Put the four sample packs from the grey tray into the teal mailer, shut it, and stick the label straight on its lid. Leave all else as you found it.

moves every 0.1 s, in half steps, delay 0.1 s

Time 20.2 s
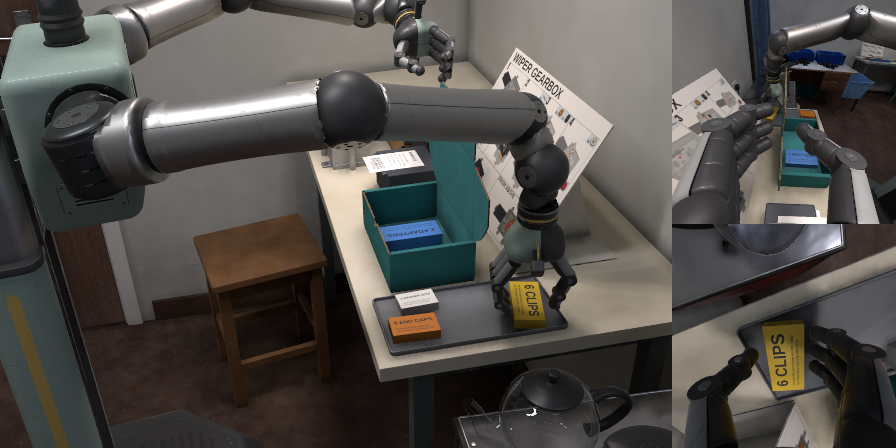C530 R568682495500600500401500512059t500461645i523537646m500537646r477537646e498587475 L539618593516523404401500484026t500523645i523480647m500480647r477480647e441591659

R496510500
hold
hold
hold
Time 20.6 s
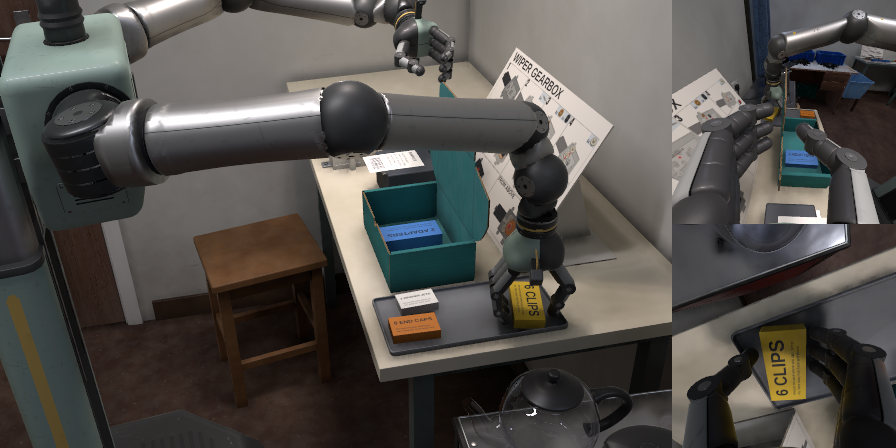C530 R568685495500600500401500512059t500461645i523537646m500537646r477537646e498591475 L539618593516523404401500484026t500523645i523480647m500480647r477480647e441590659

R498500498t500502500i500499500m500498500r500498500
Rt500505500i500495500m500495500r500495500
R496500500
Rt500505500i500495500m500495500r500495500
Rt500505500i500495500m500495500r500495500
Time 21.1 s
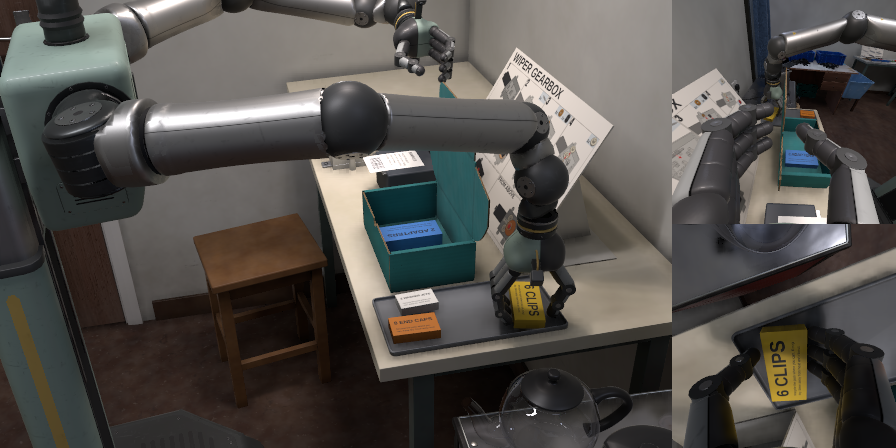C530 R568685495500600500401500512054t500463645i523535646m500535646r477535647e499591475 L539618593516523404401500484026t500523645i523480647m500480647r477480647e441590659

R496496498t500505500i500495500m500495500r500495500
R496482498t500504499i500499500m500499500r500498500
R496462500t500513497i500495499m500494499r500494499
R496434500t500523493i500490498m500490498r500490498
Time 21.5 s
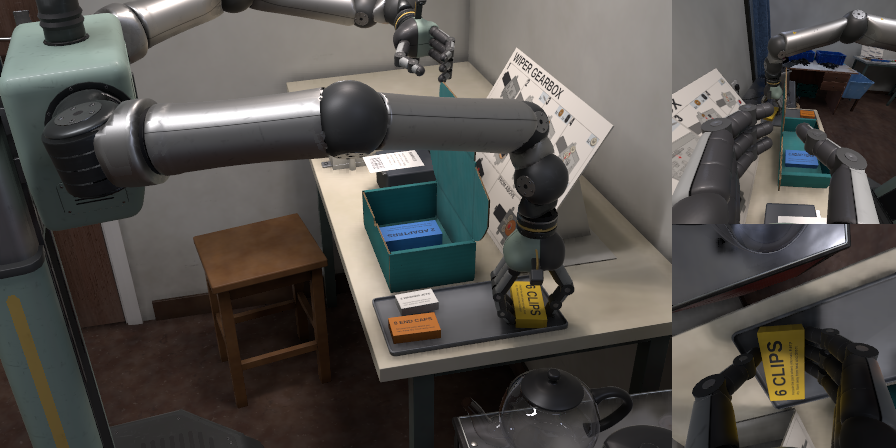C530 R568684495500600500401500512046t500467645i523530646m500530647r477530647e498590475 L539618593516523404401500484026t500523645i523480647m500480647r477480647e441590659

R492412498t500523492i500488497m500488497r500488497
R478406485t500521493i500487497m500487497r500487497
R459420469500502500500t500518495i500488498m500488498r500488497
R431450462500508502500t500516496i500489498m500489498
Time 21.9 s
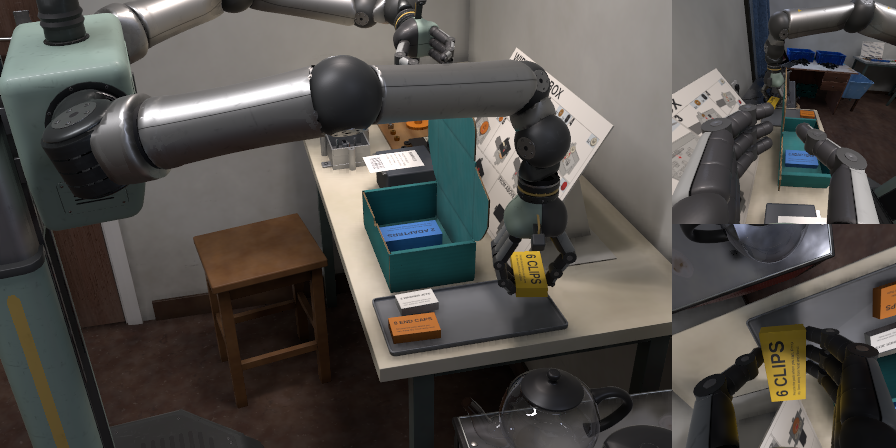C530 R567667494500600500401500512042t500470644i523530646m500530646r477530647e496580472 L539618593516522404401500484026t500523645i523480647m500480647r477480647e441590659

R409482467500514502500t500515496i500490498m500490498r500489498e463476403
R400496493500522500500t500514496i500491498m500491498r500491498e462478417
R397498521500530500500i500492498e468482443
R407498553500538502500t500513497i500492499m500492499e485492476
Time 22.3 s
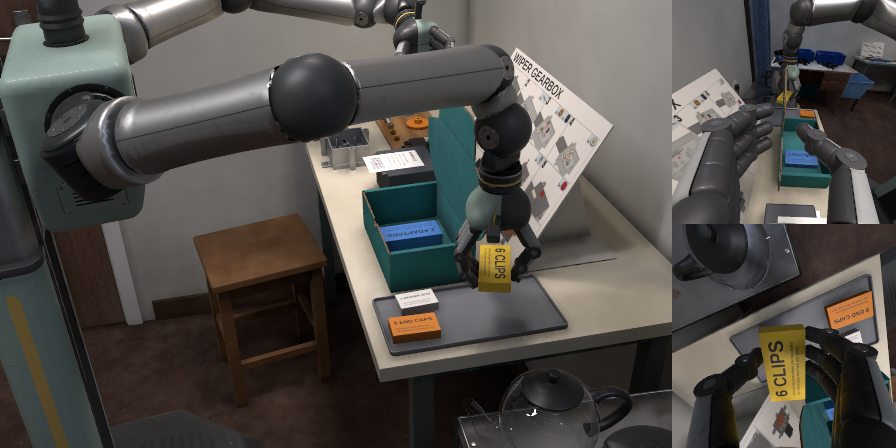C530 R550661489501600500403501522042t500470645i523529646m500529646r477529647e488573450 L539618593516523404401500484026t500523645i523480647m500480647r477480647e441591659

R424500574500544502500r500492499e500488510
R445500590500548502500i500493499e513486540
R459498597500550502500t500513497m500492498
R467500605500550502500t500512497m500493498e526492573
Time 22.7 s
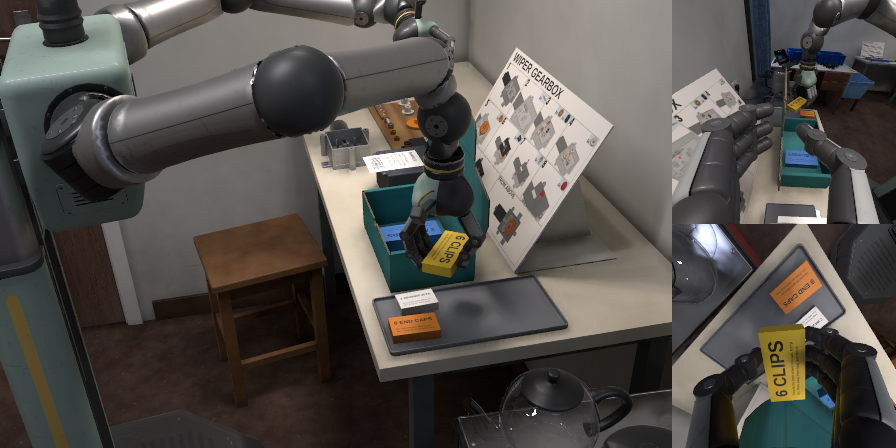C530 R533661503501600500414501552043t500469645i523529647m500529647r477529647e486570450 L539618593516523404401500484026t500523645i523480647m500480647r477480647e441591659

R475498605500548500500r500493498e522486581
R477498603500548500500e522496583
R477498605502550500500t500511498i500494499e520502583
R477498605502550500500e513494590
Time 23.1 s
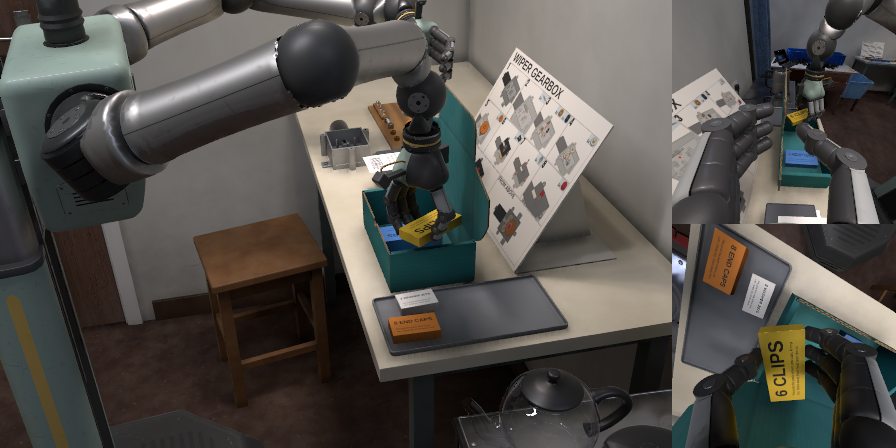C530 R528661526500600499439501579043t500469645i523529647m500529646r477529647e491568466 L539618593516522404401500484026t500523645i523480647m500480647r477480647e441591659

R479502601500548500500t500512497i500493498e509498592
R479514599500546498500e511516592
R481530591502542498500e510530584
R486558558502528500500
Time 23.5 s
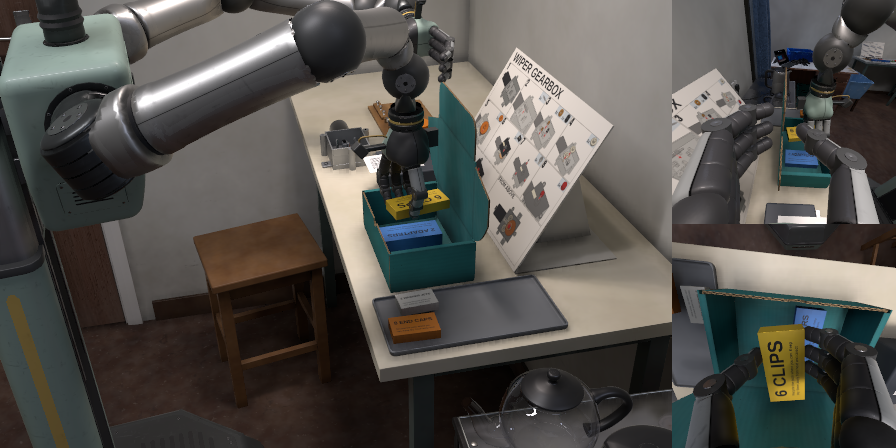C530 R524662549500600499471501596043t500469645i523529646m500529646r477529646e493568485 L539618593516522404401500484026t500523645i523480647m500480647r477480647e441591659

R493576522502512500500
R498566502t500514497
R500542496
R498518496
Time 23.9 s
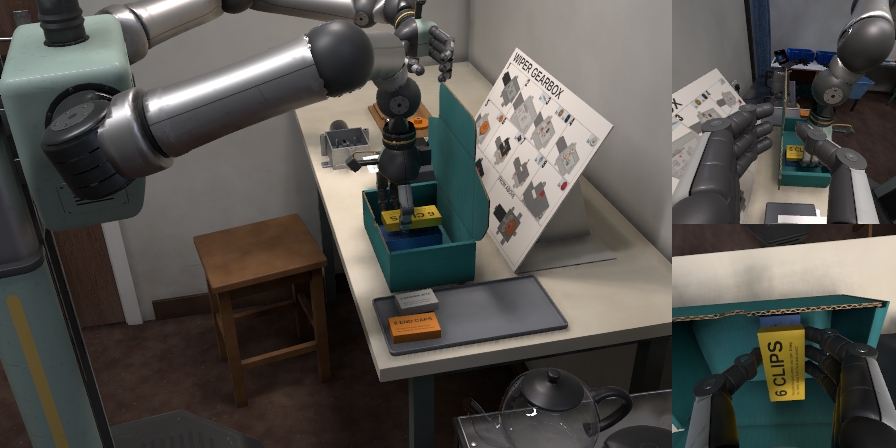C530 R522676557500600500484500599043t500469645i523529646m500529646r477529646e496577493 L539618593516522404401500484026t500523645i523480647m500480647r477480647e441591659

hold
R498498498
hold
hold
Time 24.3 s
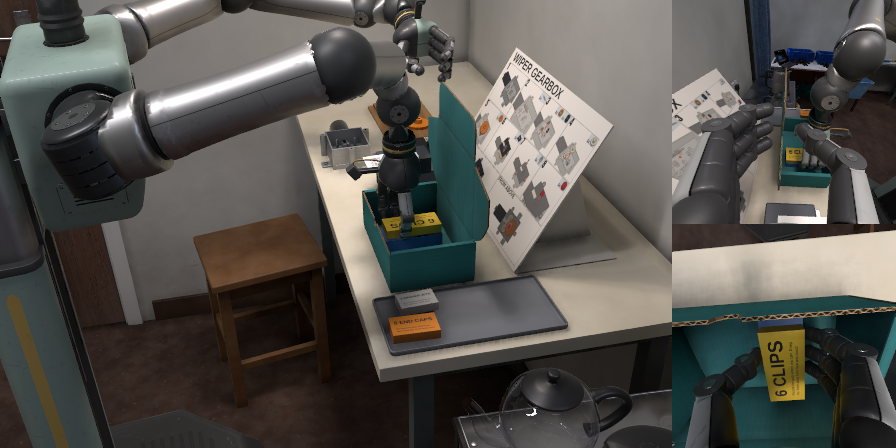C530 R522679557500600500484500599043t500469645i523529646m500529646r477529646e496579493 L539618593516522404401500484026t500523645i523480647m500480647r477480647e441591659

hold
hold
R500498496
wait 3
Rt500507499i500497500m500496500r500496500
R498496498t500501500i500499500m500499500r500499500
Rt500499500i500501500m500501500r500501500
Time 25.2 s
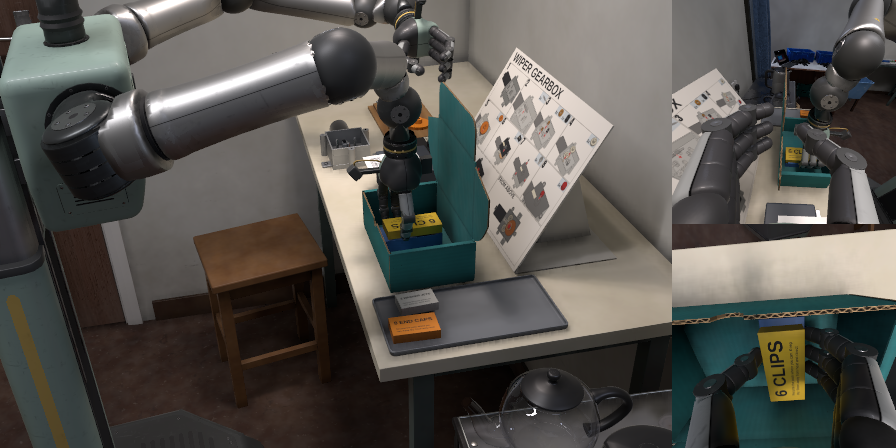C530 R522679557500600500484500599043t500469645i523529646m500529646r477529646e496579493 L539618593516522404401500484026t500523645i523480647m500480647r477480647e441591659

R498494498
R498482498t500499500i500501500m500501500r500501500
R498464500i500501500m500501500r500501500
R500438498t500496500i500505500m500504500r500504500
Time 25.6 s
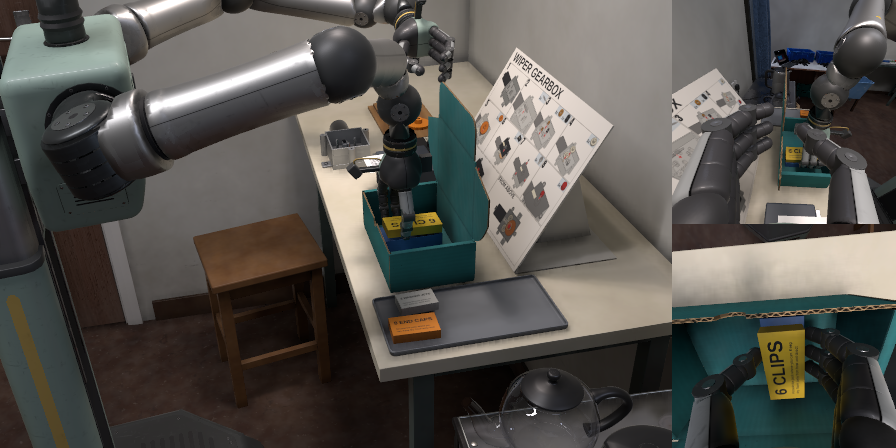C530 R522677557500600500484500599047t500467645i523531646m500531647r477531647e496578492 L539618593516522404401500484026t500523645i523480647m500480647r477480647e441591659

R500416492500496500500t500495500i500504500e486454496
R499416474500478500500t500496500r500504500e481444481
R499438452500458500500t500498500m500502500
R500466438500446502500i500501500
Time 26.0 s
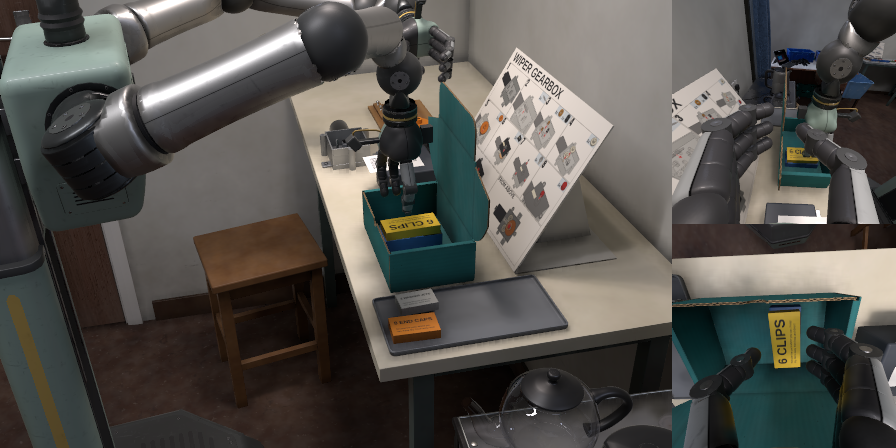C530 R523662555500600500477500597053t500463645i523534646m500534647r477534647e493568489 L539618593516522404401500484026t500523645i523480647m500480647r477480647e441591659

R502486434500442502500m500501500
R502496432498440500500
R502498432500438500500
R500498432500438500500
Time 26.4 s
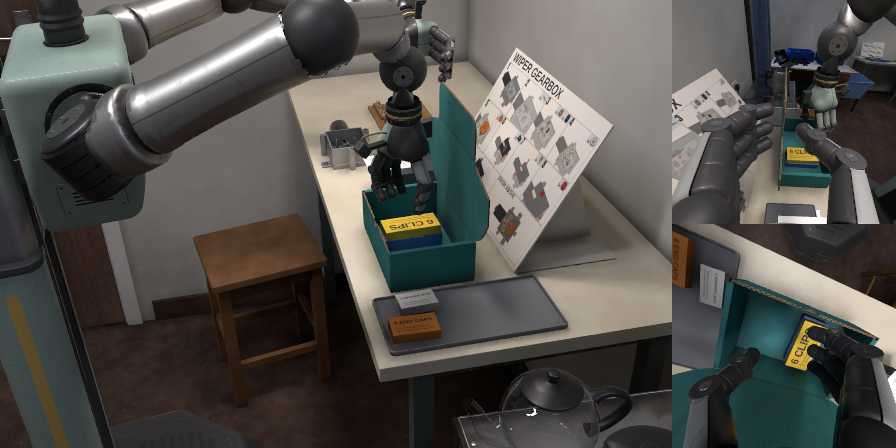C530 R523657541500600500439500579055t500463645i523535646m500535647r477535647e491563477 L539618593516522404401500484026t500523645i523480647m500480647r477480647e441591659

R500498432500440500500e485486456
R500498434500440500500e483484460
R500500434500438500500
R502500434500440500500
